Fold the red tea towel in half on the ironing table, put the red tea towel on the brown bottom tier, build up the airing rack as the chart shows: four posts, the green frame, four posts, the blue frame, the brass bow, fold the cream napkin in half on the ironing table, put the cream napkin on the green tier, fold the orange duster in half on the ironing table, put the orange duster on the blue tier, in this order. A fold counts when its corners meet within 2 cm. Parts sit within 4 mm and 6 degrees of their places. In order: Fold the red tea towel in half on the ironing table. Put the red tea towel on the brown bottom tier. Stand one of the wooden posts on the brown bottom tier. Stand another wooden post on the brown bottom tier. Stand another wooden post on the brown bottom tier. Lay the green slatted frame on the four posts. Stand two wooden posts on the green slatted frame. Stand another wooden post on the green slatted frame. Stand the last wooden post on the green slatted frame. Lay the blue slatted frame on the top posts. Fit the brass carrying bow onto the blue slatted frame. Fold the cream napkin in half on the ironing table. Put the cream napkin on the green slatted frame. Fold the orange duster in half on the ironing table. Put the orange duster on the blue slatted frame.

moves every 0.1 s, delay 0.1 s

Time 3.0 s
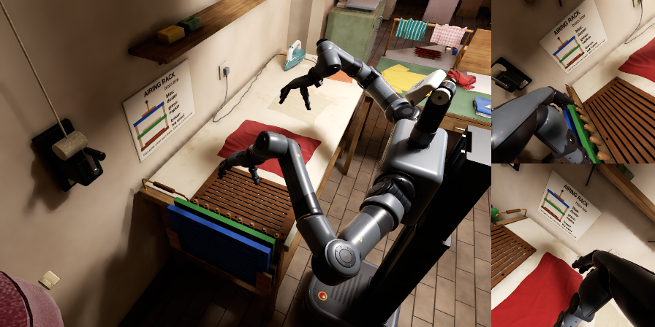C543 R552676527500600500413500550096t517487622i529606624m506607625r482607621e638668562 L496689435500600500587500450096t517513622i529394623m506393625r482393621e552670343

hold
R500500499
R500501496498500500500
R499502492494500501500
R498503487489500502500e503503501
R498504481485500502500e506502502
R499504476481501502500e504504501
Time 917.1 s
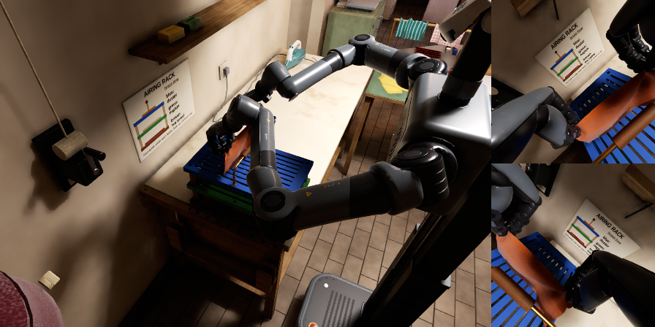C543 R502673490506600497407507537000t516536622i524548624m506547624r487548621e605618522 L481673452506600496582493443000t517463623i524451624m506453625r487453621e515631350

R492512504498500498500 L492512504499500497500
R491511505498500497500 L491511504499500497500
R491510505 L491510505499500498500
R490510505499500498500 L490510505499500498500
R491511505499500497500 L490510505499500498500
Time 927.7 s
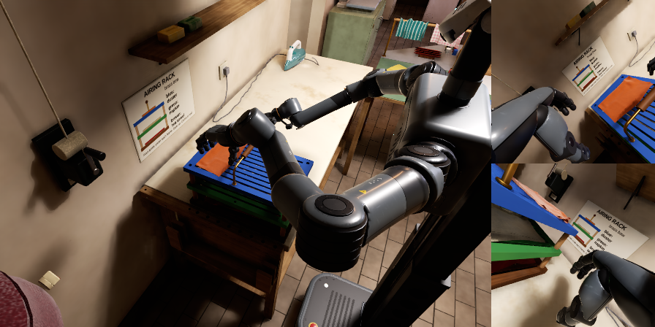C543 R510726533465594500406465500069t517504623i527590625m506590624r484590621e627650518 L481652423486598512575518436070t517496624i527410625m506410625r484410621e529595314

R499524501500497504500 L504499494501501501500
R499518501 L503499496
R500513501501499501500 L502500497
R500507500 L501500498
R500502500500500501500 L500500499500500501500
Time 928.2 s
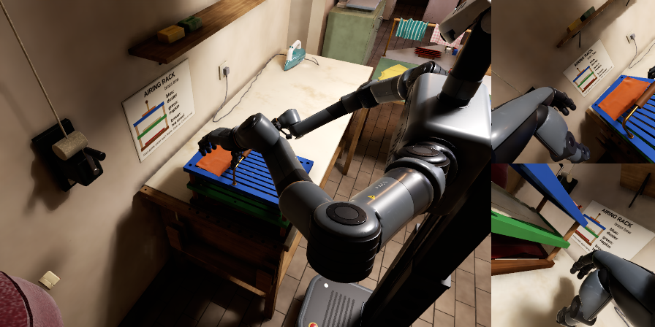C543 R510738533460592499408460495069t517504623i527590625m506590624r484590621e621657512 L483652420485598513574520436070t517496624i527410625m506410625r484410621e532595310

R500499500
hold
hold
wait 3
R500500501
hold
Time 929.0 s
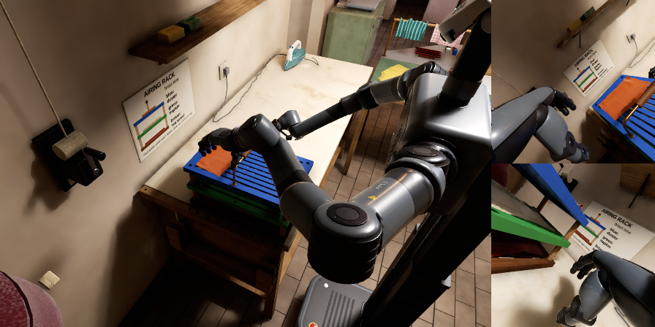C543 R509738533459591499409459495069t517504623i527590625m506590624r484590621e621658512 L483652419484598513574521436070t517496624i527410625m506410625r484410621e532595310

hold
R500500500
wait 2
R507496500500499500500t500496500i500505500m500505500r500505500
R514492500500497500500t500495500
R521489501500495500500
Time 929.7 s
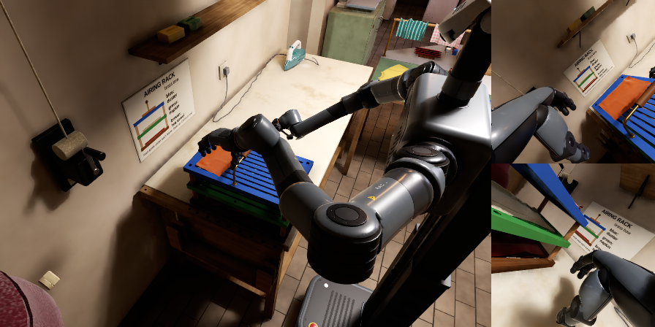C543 R511737533459591498409459494073t517502623i528592625m506592624r483592621e622657512 L482652419484598514574521436070t517496624i527410625m506410625r484410621e532595310

R526487501499494500500r500502500
R528485502499494501500
R528484501499494501500
R527484501499494501500
R527485501499494500500
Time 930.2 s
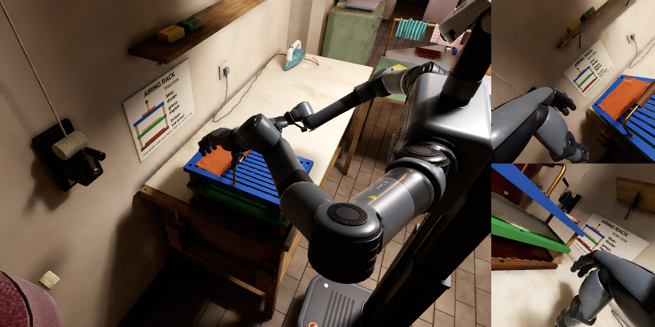C543 R526729533459591493410458485079t517499623i528594625m506595624r483595621e635649519 L483652420484598514574521436070t517496624i527410625m506410625r484410621e532595310

R527485501500494500500
R527485501500494501500
R528485501499494501500
R527485501499494500500
R527485501499494500500
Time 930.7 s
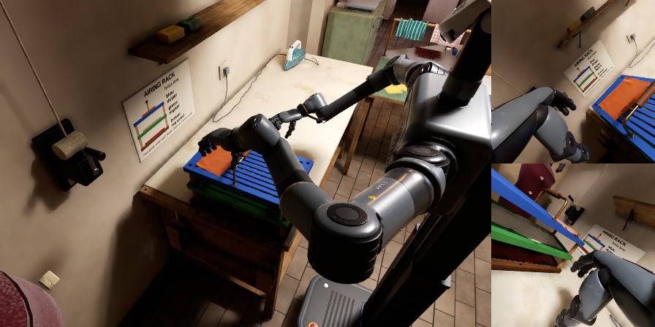C543 R542720534459591488413457474079t517499623i528594625m506595624r483595621e648635524 L483652419484598514574521436070t517496624i527410625m506410625r484410621e532595310

R526485501499494501500
R524486501499494501500
R521488501500495500500
R516492501500496500500
R510494500
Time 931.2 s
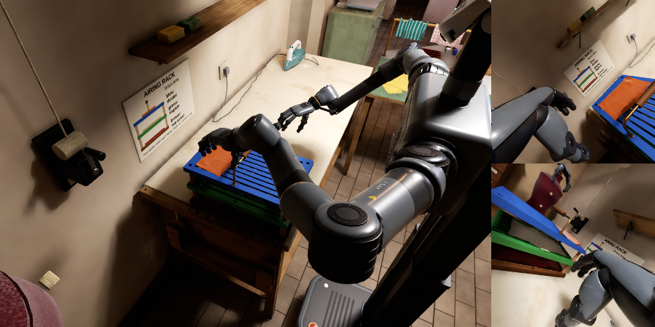C543 R554713534459590484417456466079t517499623i528594625m506595624r483595621e655626524 L483652419484598514574521436070t517496624i527410625m506410625r484410621e532595310

R505497501
L500500500
hold
hold
hold
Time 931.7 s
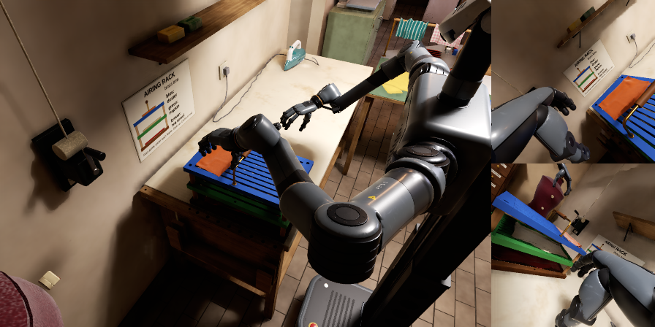C543 R556712534460590483417456466079t517499623i528594625m506595624r483595621e655625524 L483652419484598513574521436070t517496624i527410625m506410625r484410621e532595310

hold
hold
hold
hold
hold
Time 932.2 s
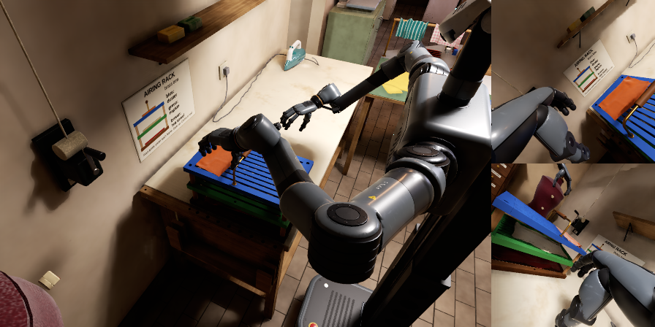C543 R556712534460590483417456466079t517499623i528594625m506595624r483595621e655625524 L483652419484598513574521436070t517496624i527410625m506410625r484410621e532595310

done
